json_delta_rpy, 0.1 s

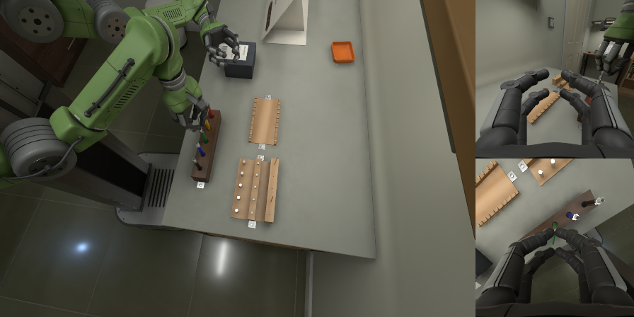R 396 30 169, 11 -9 -99, -62 -78 0, 0, tips 19 -7 147, 18 9 147, -18 8 146, -18 -8 146. L 477 251 190, 49 -87 0, -87 -49 0, 18, tips 18 17 147, 18 -17 147, -18 -17 147, -18 17 146. Base. Camera 561 -295 716, -7 37 -93, 100 6 -5

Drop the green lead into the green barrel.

{"right": {"position": {"x": 20.9, "y": -4.7, "z": 0.8}, "grip": 0.04, "thumb": {"thumb_x": 0.0, "thumb_y": -1.2, "thumb_z": 0.0}, "index": {"index_x": 0.0, "index_y": 1.1, "index_z": 0.0}, "middle": {"middle_x": 0.0, "middle_y": 1.2, "middle_z": 0.0}, "ring": {"ring_x": 0.0, "ring_y": -1.2, "ring_z": 0.0}}}
